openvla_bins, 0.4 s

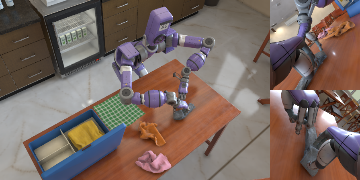R 320 151 1766, -5 64 76, 96 -17 21, 55, tips 15 12 124, 21 82 125, 4 82 125, -13 82 122. L 327 80 1810, -12 91 39, 15 -38 91, 0, tips 21 -44 80, 17 -48 125, 6 -43 74, -10 -40 66. Base. Camera 1486, 3 -64 -77

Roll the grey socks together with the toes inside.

113 135 129 128 137 137 147 128 128 128 128 128 128 128 128 128 128 128 128 128 128 128 128 128 128 0 128 128 128 128 128 128 128 128 128 128 128 128 128 128 128
